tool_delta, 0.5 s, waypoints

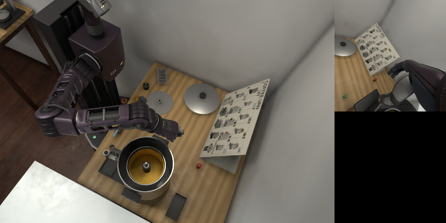R 43 794 328, 0 100 1, 100 0 2, 52, tips 13 7 104, 20 72 106, 6 72 105, -9 34 55, -18 33 50. Base. Camera 1152, 4 88 47, 100 -5 0

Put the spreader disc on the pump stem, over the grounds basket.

R644537635499499510500t500500500i500501500r500500500l500500500 B500500500
